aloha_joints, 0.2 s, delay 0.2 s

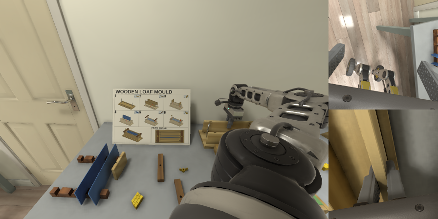R joints 89 115 -101 62 -85 80 -85, 99 -741 922, 0 -1 -100, 53 -85 0, 11. L joints 145 72 -120 114 -67 84 -129, 398 288 1149, 28 -22 -93, 13 -96 26, 110. Torso joints 426. Base. Head -56 29. Camera 91 -76 1327, 49 -73 -48, -83 -56 0
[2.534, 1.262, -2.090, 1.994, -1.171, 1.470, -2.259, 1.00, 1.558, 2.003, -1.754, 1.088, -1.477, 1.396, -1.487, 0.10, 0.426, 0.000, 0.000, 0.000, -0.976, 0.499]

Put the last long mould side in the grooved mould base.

[2.536, 1.260, -2.088, 1.990, -1.168, 1.474, -2.260, 1.00, 1.584, 1.999, -1.796, 1.080, -1.476, 1.374, -1.490, 0.00, 0.425, 0.000, 0.000, 0.000, -0.976, 0.499]
